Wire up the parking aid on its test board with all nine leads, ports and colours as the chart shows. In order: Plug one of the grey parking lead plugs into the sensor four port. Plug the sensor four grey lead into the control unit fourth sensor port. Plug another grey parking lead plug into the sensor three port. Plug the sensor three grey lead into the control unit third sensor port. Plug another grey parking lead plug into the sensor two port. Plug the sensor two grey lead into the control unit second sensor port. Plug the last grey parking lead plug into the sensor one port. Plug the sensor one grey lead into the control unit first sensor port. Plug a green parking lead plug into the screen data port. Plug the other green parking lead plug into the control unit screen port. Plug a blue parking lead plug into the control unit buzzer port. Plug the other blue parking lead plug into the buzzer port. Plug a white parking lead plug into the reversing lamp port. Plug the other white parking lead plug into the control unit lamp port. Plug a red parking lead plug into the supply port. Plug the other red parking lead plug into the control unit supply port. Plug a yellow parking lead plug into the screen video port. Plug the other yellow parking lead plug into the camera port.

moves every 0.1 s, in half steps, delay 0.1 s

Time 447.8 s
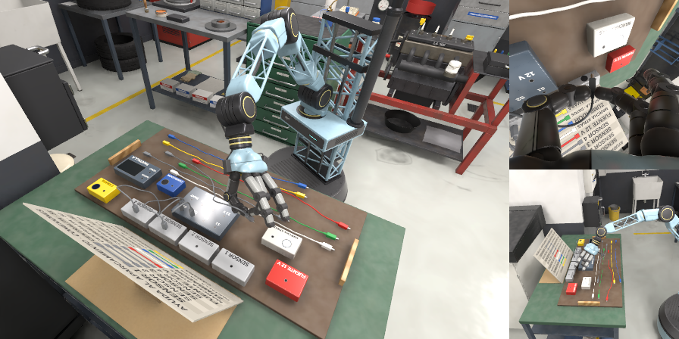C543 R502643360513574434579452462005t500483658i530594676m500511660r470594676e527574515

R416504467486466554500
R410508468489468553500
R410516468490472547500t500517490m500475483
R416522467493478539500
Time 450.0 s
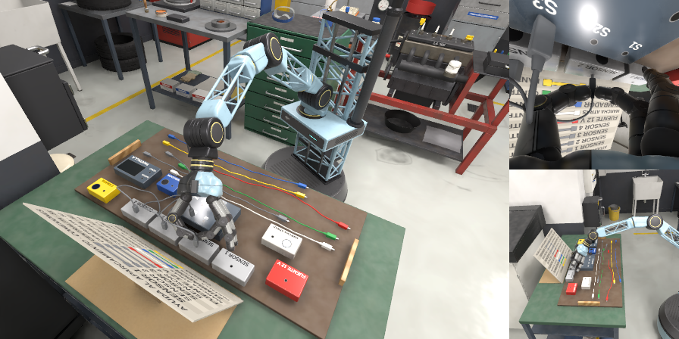C543 R473654348498569428600495492005t500483658i530594677m500511660r470593677e514591506

Rt500513493m500481488
Rt500514492m500479487
Rt500516491m500477485
Rt500517490m500474483
R500508498
R500510498
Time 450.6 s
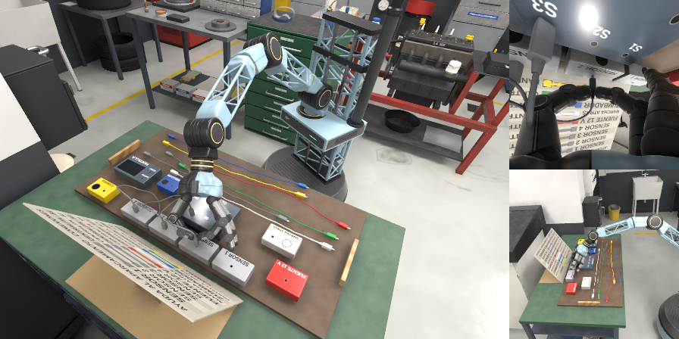C543 R473654349498569428600495492005t500483658i530595677m500511660r470594677e514591506

R501514496
R501516496
R500518498
R500520498
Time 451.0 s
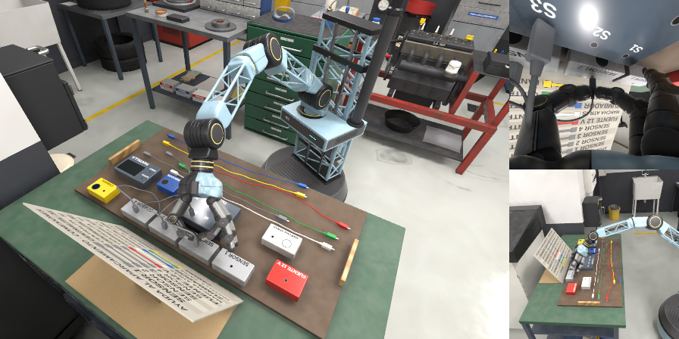C543 R473654348498569428600495492005t500483658i530595677m500511660r470594677e514591506

R500522498
R501522496
hold
hold
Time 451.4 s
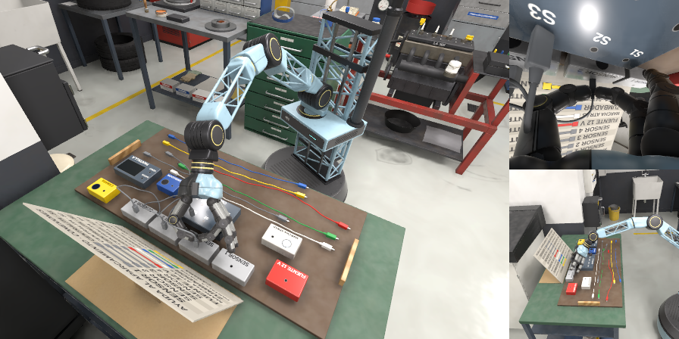C543 R473656348498569428600495492005t500483658i530595677m500511660r470594677e514592506

R500514498
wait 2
R500510498t500515491i500503498m500477485r500503498
R500504498t500506495i500514492m500490492r500515492
Rt500496499i500517491m500505498r500522487
R502500500t500492501i500522486m500511500r500525483
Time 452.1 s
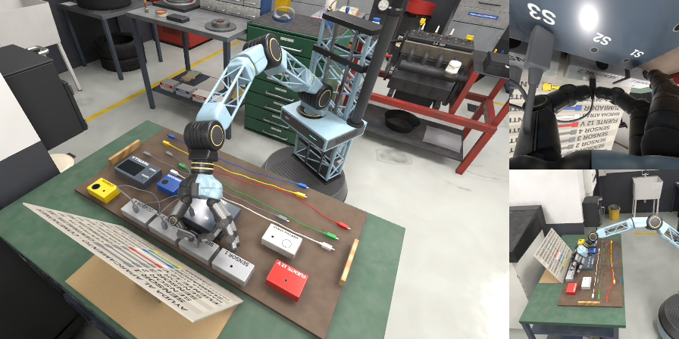C543 R473656348498570428600495492006t500482657i530606670m500512659r470607670e514592506

R501482514t500492501i500517487m500512501r500517487
R502456533t500493501i500512490
R500432555m500503501
R500420569t500497500e515436562
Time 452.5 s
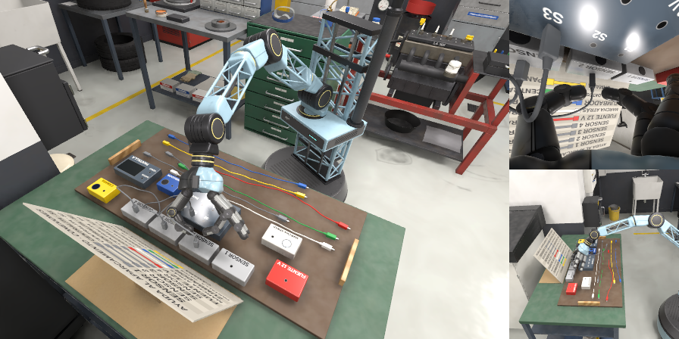C543 R473648354498569428600495492025t500474658i530624658m500523660r470624657e514585512

R494408578504498503500m500499500e521432567
R483404584508496510500t500501500e524438561
R457422580520492522500t500502500e524458535
R435446572530486536500e524482500
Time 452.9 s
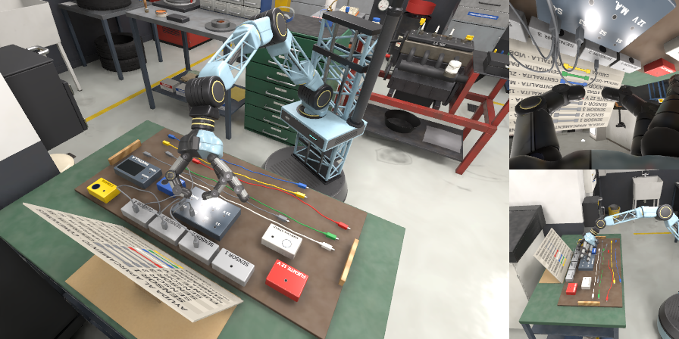C543 R471632369495572430600501494026t500474658i530624657m500522660r470624657e518575523

R424470560539482543500
R425484558543482544500t500501500
R427492554547482545500
R430498553547480543500
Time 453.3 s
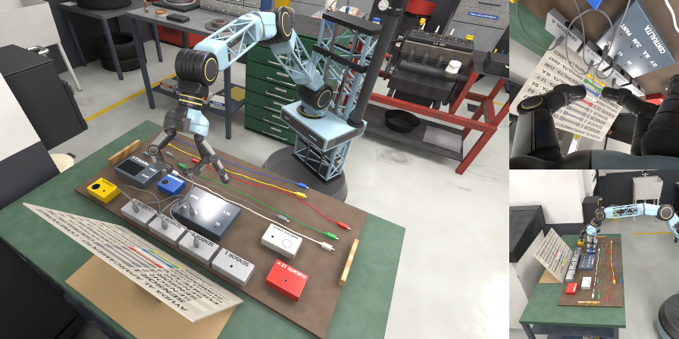C543 R454626384478585452594533514024t500475658i530624657m500522660r470624657e523574519

R432498551550480541500
R430498553550480539500
R430502551552480538500
R430506553555480536500
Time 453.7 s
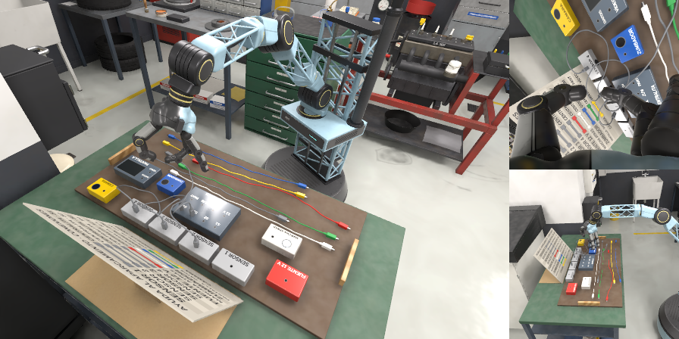C543 R439626395459588477578547542024t500475658i530624657m500522660r470624657e524578511

R430512553555480534500
R429518555555482532500
R425530558558482529500
R423546557558484527500
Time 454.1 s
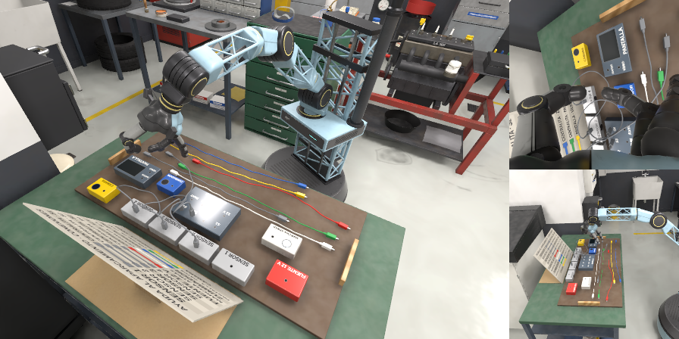C543 R424629407442582503560540569024t500475658i530624657m500522660r470624657e524584504

R423568557553486524500
R430584553545488520500
R446586541532492514500
R463582528519496507500
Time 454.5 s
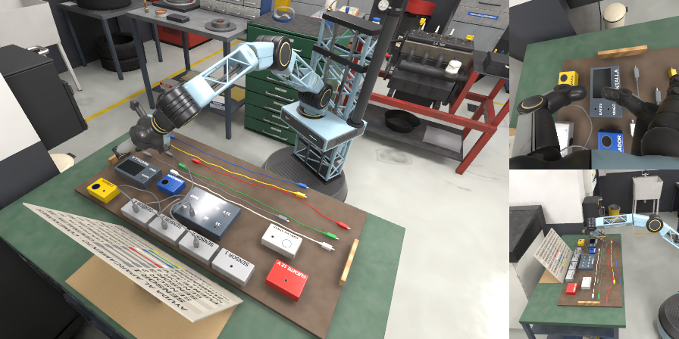C543 R411642418432571520549524584024t500475658i530624657m500522660r470624657e522589501

R483562515
R493546505
R500530500
R502520500
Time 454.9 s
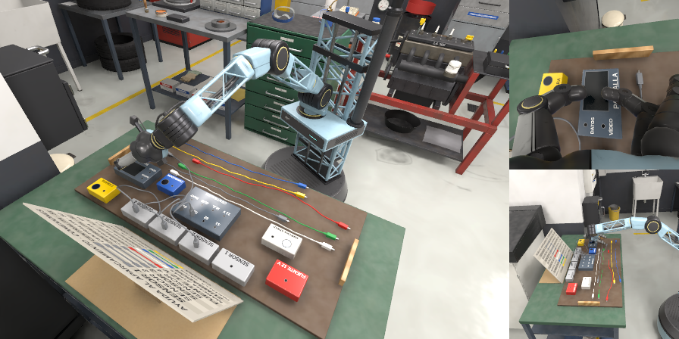C543 R407654420430568523548521585024t500475658i530624657m500522660r470624657e520592500

R506510509
R511504518
R514500525
R512496522
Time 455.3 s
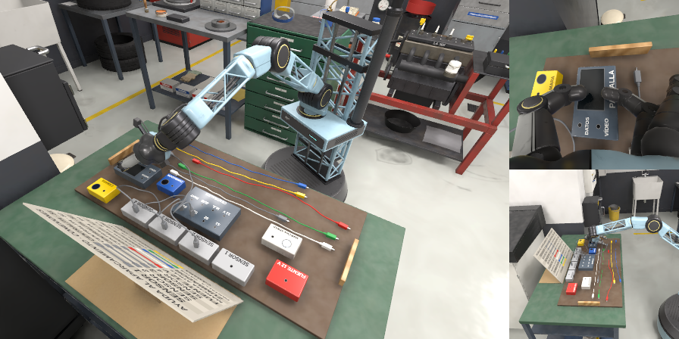C543 R409656423430568523548521585024t500475658i530624657m500522660r470624657e521588502

R508476512
R505458505502502498500
R524452523509506494500
R550464549516510489500
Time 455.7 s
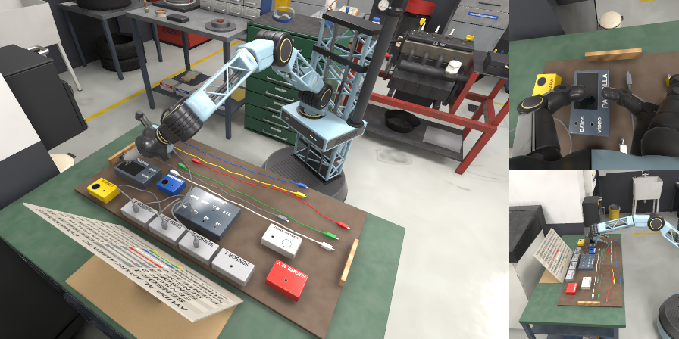C543 R412649426432568525549518585024t500475658i530624657m500522660r470624657e523585504

R574478576525514482500
R586496590530518479500e517468519
R579526583530518481500
R563546568523514484500
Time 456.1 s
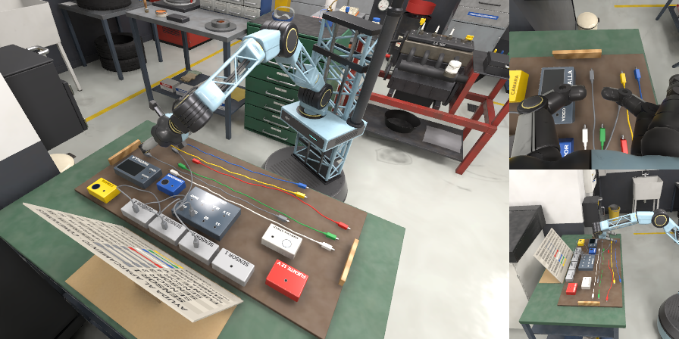C543 R428648443443570544558497581024t500475658i530624657m500522660r470624657e527577509

R543554544516510489500
R526548527
R512532512
hold
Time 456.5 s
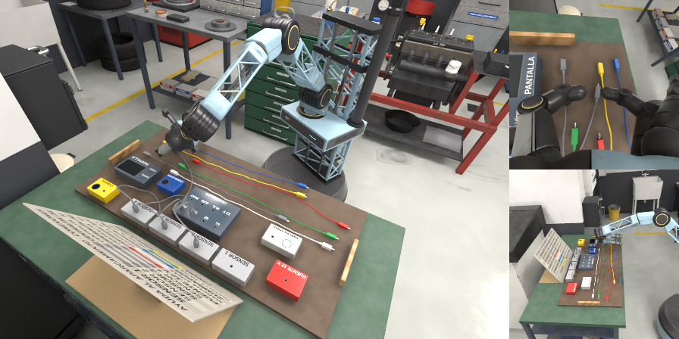C543 R434658450448569551561488578024t500475658i530624657m500522660r470624657e528577509

hold
hold
R507504505500508500500
R512508510498516502500
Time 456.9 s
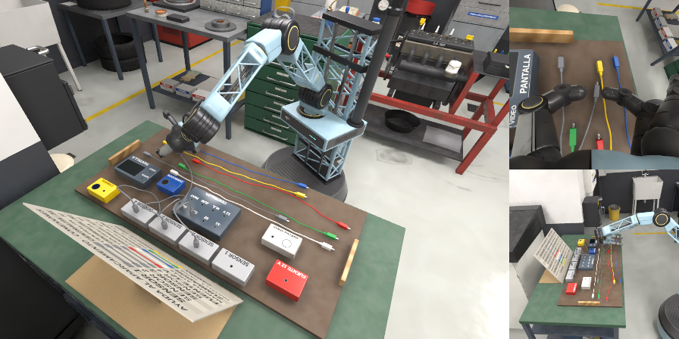C543 R434658450449569551562488578024t500475658i530624657m500522660r470624657e528577509

R510524510498514502500
R505534507498508502500
R502538502
R500532500
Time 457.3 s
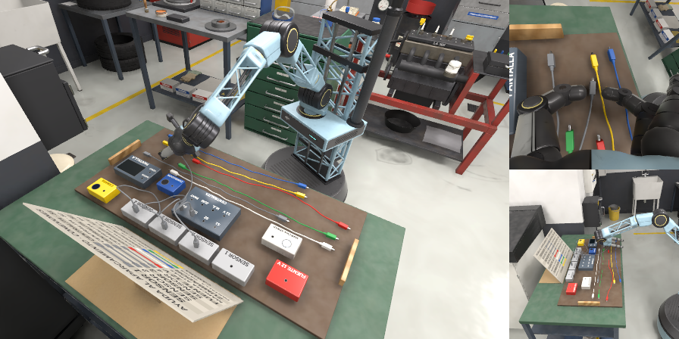C543 R436664452452569554568490572024t500475658i530624657m500522660r470624657e527579507

R500520500
hold
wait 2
Rt500503500m500497500
R498502500t500505500m500495500
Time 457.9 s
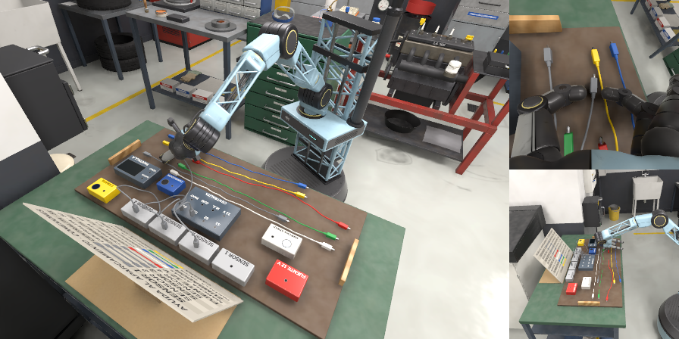C543 R436666452452569554568490572023t500476658i530624657m500522660r470624657e527580507

Rm500495500
Rt500504500m500495500
Rt500503500m500495500
Rt500503500m500495500
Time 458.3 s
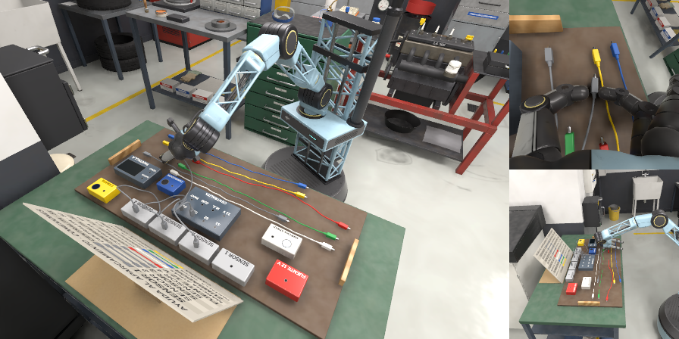C543 R436667451452569554568490573013t500480658i530624657m500516660r470624657e527580507

Rt500504500m500495500
Rt500504500m500495500
Rt500500499m500499499
R500500502t500505496i500497503m500491494r500497503
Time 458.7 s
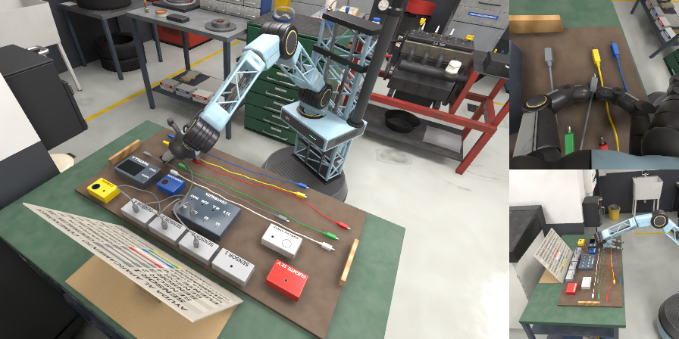C543 R436666451452569554568490573008t500481658i530624657m500512661r470624657e527580507

R500494502t500511493i500493506m500482488r500495505
R500486500t500513492i500493506m500480487r500493506
R502476500t500509495i500492506m500485491r500492506
R502472498t500505497i500492506m500491495r500492506
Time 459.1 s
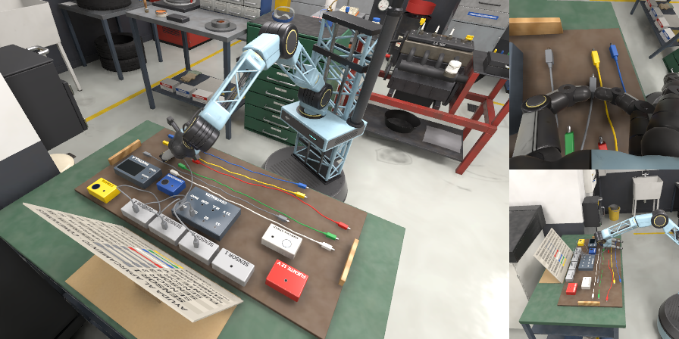C543 R436664451452569554568490573005t500482657i530617663m500511659r470617663e527579507

R502470498i500492506r500492506
R502470498i500492505r500492505
R502476498t500506497i500492505r500492505
R500482498i500492505r500492505
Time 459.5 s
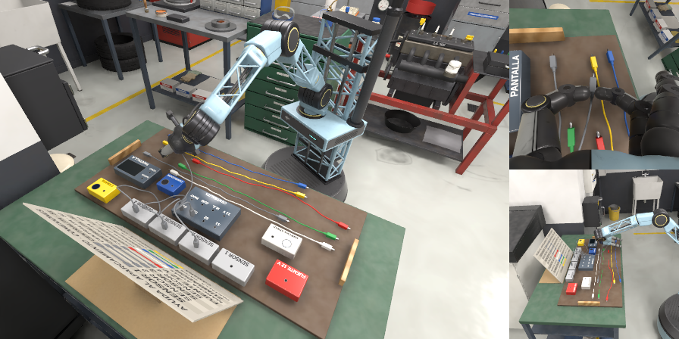C543 R437658451452569554568490573006t500482657i530607670m500511659r470607670e528578508

R500490500i500492505r500492505
Ri500493504r500493504
hold
hold
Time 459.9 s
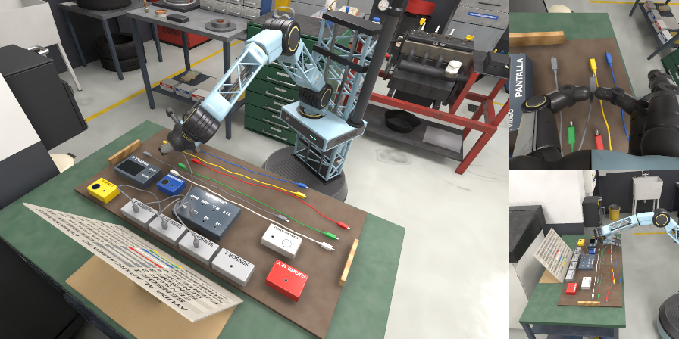C543 R437657451452569554568490573006t500482657i530599675m500511659r470600675e529577508

R501474494498502502500
R506446487493504503500
R512416476487508506500i500499500r500498500
R516400468480510509500
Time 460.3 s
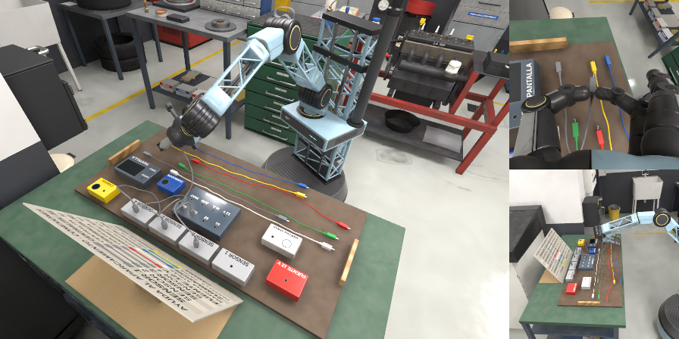C543 R438650449452570553570493571006t500482657i530598675m500511659r470598675e529576509

R522386455472514511500i500499500r500498501
R528382444463518514500t500507497i500498501m500489494r500498501
R532406433454522516500t500508496m500487492
R533438427450526520500t500510495m500484491
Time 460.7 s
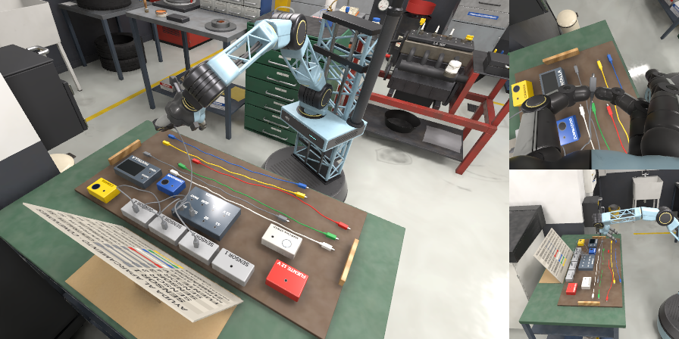C543 R443625437451578539578519560006t500482657i530596676m500511659r470595676e535572510

R536468425446528519500t500511494m500482489
R536488425443530514500t500512493m500480487
R535502429443530510500t500514492m500478485
R535506429441530510500
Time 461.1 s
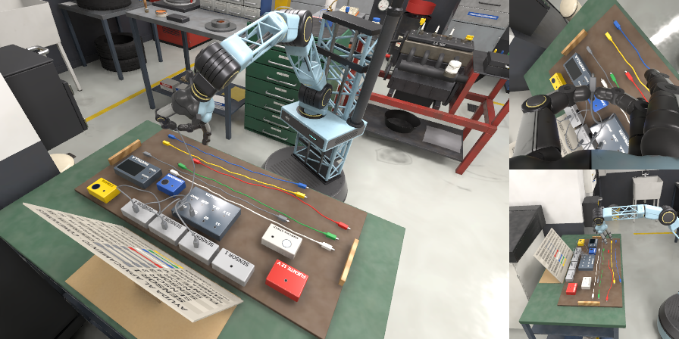C543 R450621423449583521584543533005t500482657i530595677m500511659r470595676e539570510

R535508429442530508500t500516491m500476484
R535508431442530504500
R533510431441530500500
R535508429441530500500
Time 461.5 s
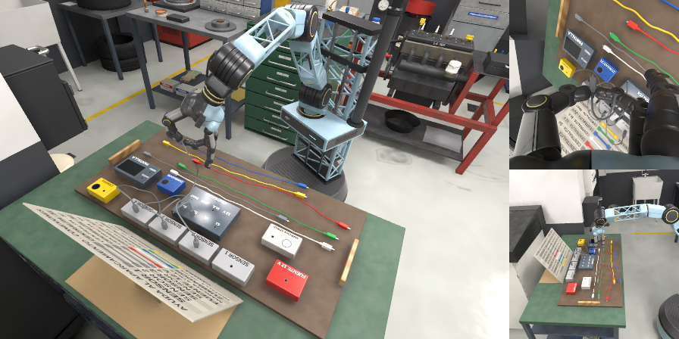C543 R458623406447585496584552488005t500483657i530595677m500511660r470595676e545565513

R535508429442530496500
R537510427442530494500
R536516425441530492500
R538528421441528490500
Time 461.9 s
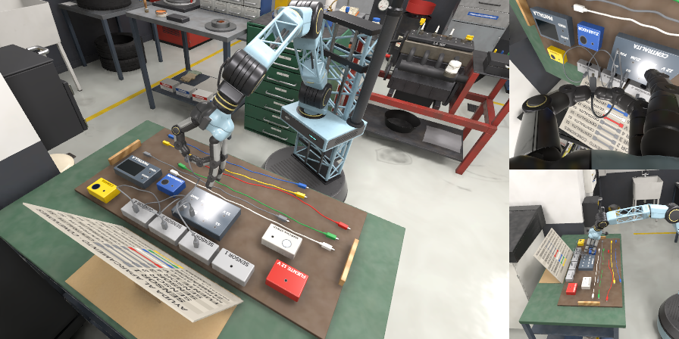C543 R465624390446580475579537450005t500483658i530595677m500511660r470595676e549563513

R539554419443526488500
R538574421448522487500
R535588431457516488500e504514476
R526588448471510493500e492520476
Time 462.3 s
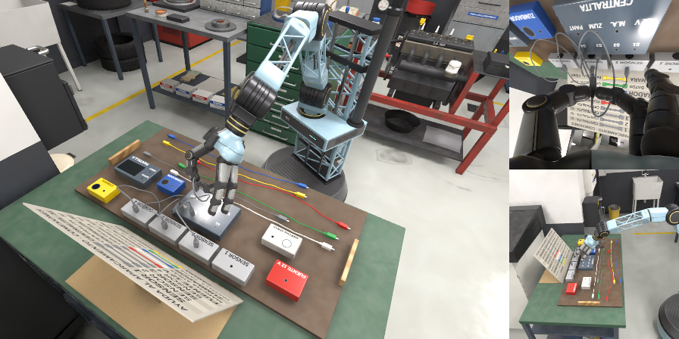C543 R472637373447573456570508429005t500483658i530595677m500511660r470595676e552565509

R516574464483506495500e487518479
R512556478e493516483
R506534489496500499500
Rt500514492i500499500m500477485
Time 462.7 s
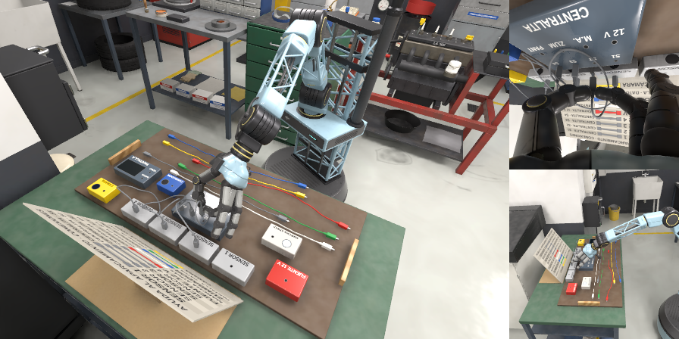C543 R475649368447570452567501426005t500483658i530595677m500511660r470595676e551568505

Rt500510494i500498501m500482489r500497501
Rt500507497i500497501m500487493r500496502
Rm500488493r500498501
Ri500500499r500501500
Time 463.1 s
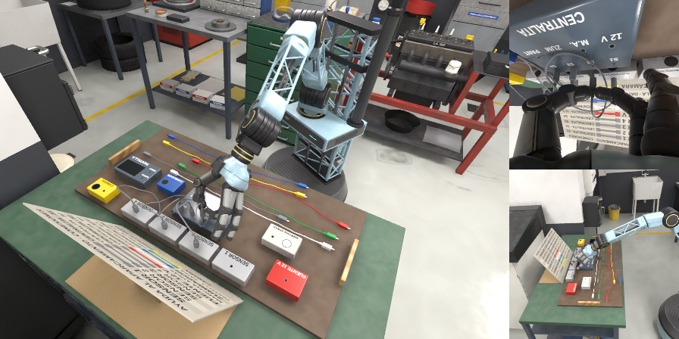C543 R475649367447570452568500426005t500483658i530592678m500511660r470592678e551568505

Rr500502499
R500502502
R499506504498500498500
R499510506
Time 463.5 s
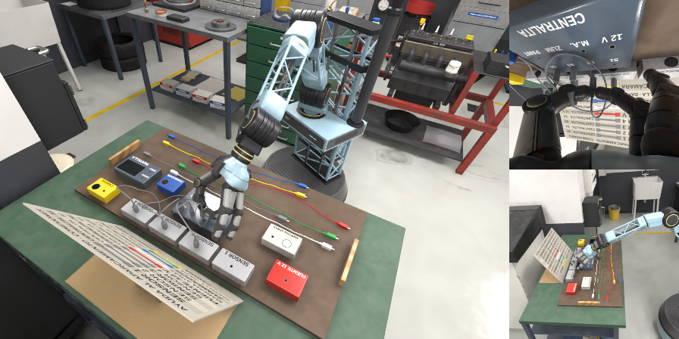C543 R475649368447570452568500426005t500483658i530593676m500511660r470593677e551568505

R499512506498500498500
R502512502
R500512500
R500512500
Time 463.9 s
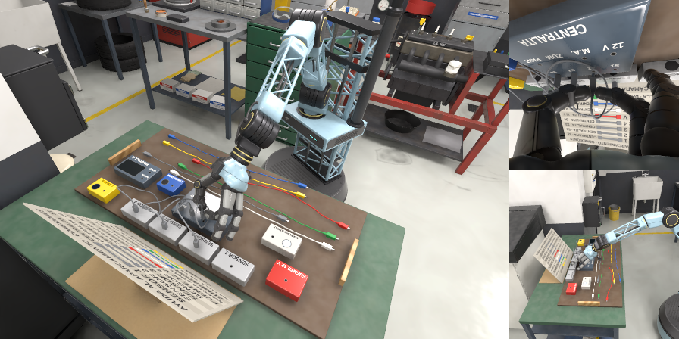C543 R475652368448570451568499426005t500483658i530593676m500511660r470594677e551568505

R500512500
R500510500t500508496i500501500m500487492r500501500
R500512500t500509495m500484491
Rt500511494i500501500m500482489
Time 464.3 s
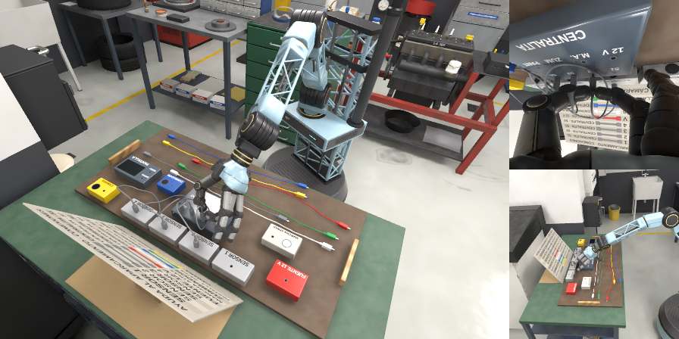C543 R475653368448570451568499426005t500483658i530594676m500511660r470595677e551568505

Rt500512493m500480487
Rt500514492m500478485
Rt500515491m500476483
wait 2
R498510498
R496514497e486506500
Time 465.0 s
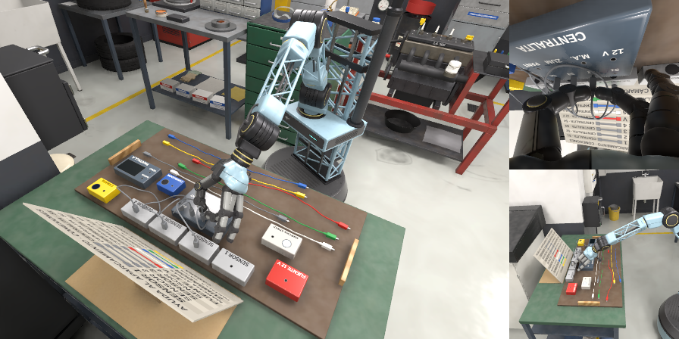C543 R475653368448570451568499426005t500483658i530595676m500511660r470595677e551568505

R498516498
R496518499
R498520498
R498522498
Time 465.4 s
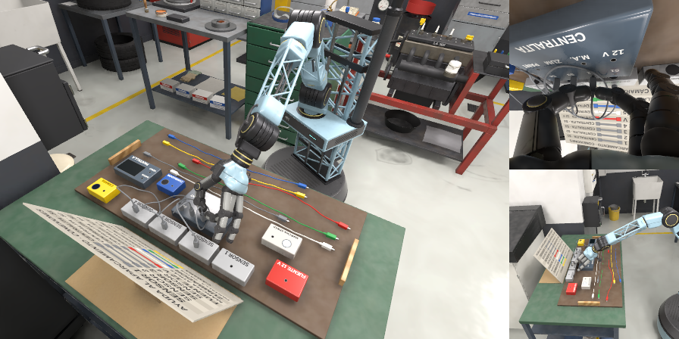C543 R475654368448570451568499426005t500483658i530595676m500511660r470595677e550569505

R498522498
hold
hold
R498516498
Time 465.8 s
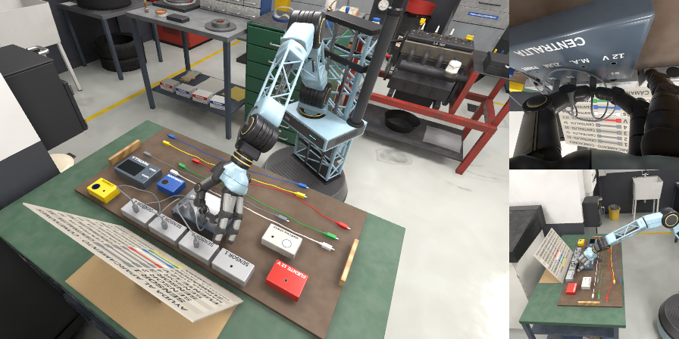C543 R475655368448570451568499426005t500483658i530595676m500511660r470595677e550569505

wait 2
R498510498t500508496m500487493
R498504498t500500501m500499500
Rt500499500m500501500
R500500500
R510484510t500498500m500501500
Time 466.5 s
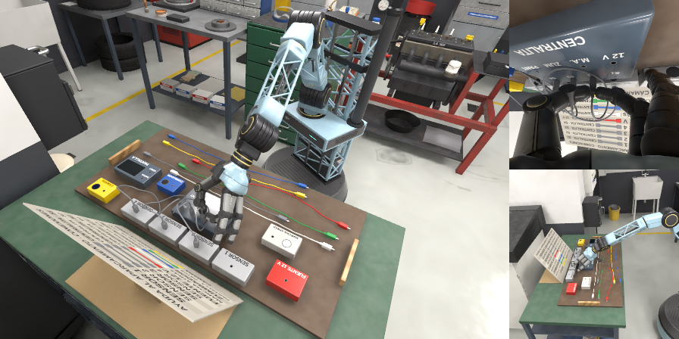C543 R475655368448570451568499426006t500483658i530595676m500512660r470595677e550569505

R522458522t500498500m500501500
R533426532t500495500i500507497m500506500r500507496
R528408539504498501500t500493500i500518490m500509500r500517491
R490412547517490509500t500495500i500520488m500508500r500517490
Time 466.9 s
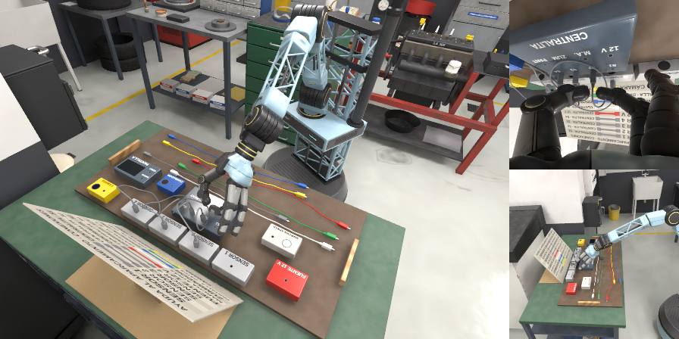C543 R479647372448570451568498426011t500480658i530596676m500514660r470596676e553564510

R442426551529482519500t500498500i500518488r500516489
R412454549542476526500i500512491r500513490
R405474546548472527500i500509493r500511491
R405490542550470527500r500507494
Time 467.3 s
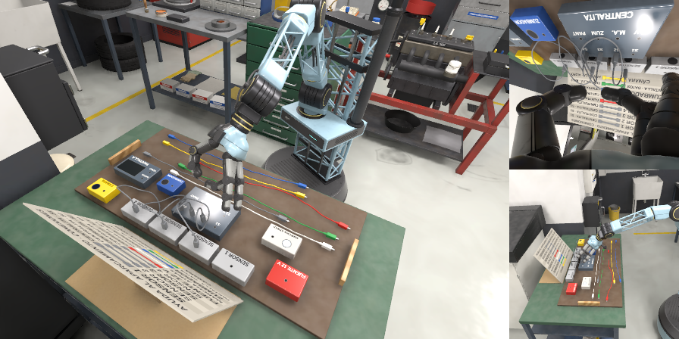C543 R469631383444572459576524439023t500476657i530620661m500522660r470619661e547561518

R405496542552470527500r500504497
R408496541552470526500i500501499
R409498541553470524500
R409498541553470522500
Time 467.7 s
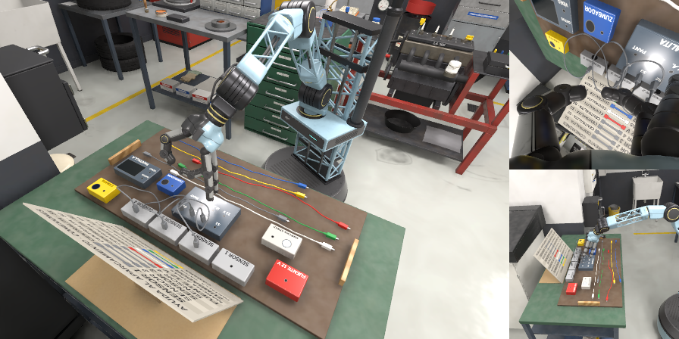C543 R452630391439574472579552468023t500476658i530624657m500522660r470625657e541565516

R411500541553470520500
R412500539554470518500
R409504541554470518500
R409506541556470516500
